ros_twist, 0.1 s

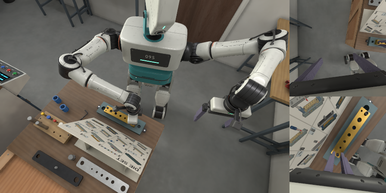R 402 -32 73, 0 0 -100, -99 -16 0, 22. L 407 330 298, 0 0 -100, 0 -100 0, 128. Base. Camera 678 58 910, -47 -6 -88, -19 98 4

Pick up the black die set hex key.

right_twist: {linear: {x: 0.008, y: -0.181, z: 0.097}, angular: {x: -0.20, y: -0.12, z: 0.50}}
right_gripper: {position: 0.019}
left_twist: {linear: {x: 0.000, y: 0.000, z: 0.000}, angular: {x: 0.00, y: 0.00, z: 0.00}}
left_gripper: {position: 0.128}
cmd_vel: {linear: {x: 0.000, y: 0.000}, angular: {z: 0.00}}
